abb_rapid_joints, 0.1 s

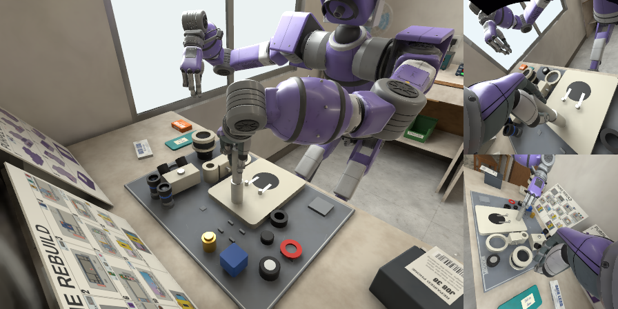R joints 63 67 2 117 91 -92 -7, 446 -310 218, 0 -1 -100, 76 65 0, 4, tips 15 37 125, 24 56 125, 6 57 125, -10 40 66. L joints 118 13 -76 52 115 -91 -79, 571 1 148, 0 -1 -100, 49 87 -1, 18, tips 17 -29 124, 24 -62 125, 6 -63 125, -10 -43 56. Torso joints 341. Base. Camera 932 361 514, -58 -60 -55, -72 69 -1
T_ROB_R: MoveAbsJ [63.0,67.1,1.6,116.8,90.8,-92.2,-7.1], vmax, fine, tool0;
T_ROB_R: g_MoveTo 3.9;
T_ROB_R: Set_thumb [14.7,37.3,124.6];
T_ROB_R: Set_index [23.8,55.8,125.0];
T_ROB_R: Set_middle [6.3,56.6,125.4];
T_ROB_R: Set_ring [-10.0,40.2,65.9];
T_ROB_L: MoveAbsJ [118.2,13.3,-75.7,52.0,115.5,-91.4,-79.2], vmax, fine, tool0;
T_ROB_L: g_MoveTo 18.3;
T_ROB_L: Set_thumb [16.9,-29.2,124.2];
T_ROB_L: Set_index [23.7,-62.4,125.4];
T_ROB_L: Set_middle [5.6,-62.6,125.1];
T_ROB_L: Set_ring [-10.3,-42.8,55.8];
Set_torso [340.6];
Set_base [0.0,0.0,0.0];

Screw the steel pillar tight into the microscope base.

T_ROB_R: MoveAbsJ [63.1,67.1,1.6,117.0,90.8,-92.2,-6.9], vmax, fine, tool0;
T_ROB_R: g_MoveTo 4.3;
T_ROB_R: Set_thumb [14.6,37.0,123.9];
T_ROB_R: Set_index [23.8,56.0,125.1];
T_ROB_R: Set_middle [6.3,56.7,124.9];
T_ROB_R: Set_ring [-10.0,40.2,66.0];
T_ROB_L: MoveAbsJ [117.8,14.8,-75.3,55.2,114.4,-89.3,-75.2], vmax, fine, tool0;
T_ROB_L: g_MoveTo 20.2;
T_ROB_L: Set_thumb [16.4,-28.8,124.0];
T_ROB_L: Set_index [23.1,-62.8,125.2];
T_ROB_L: Set_middle [5.6,-64.6,125.1];
T_ROB_L: Set_ring [-10.4,-41.8,56.1];
Set_base [0.0,-0.2,0.0];
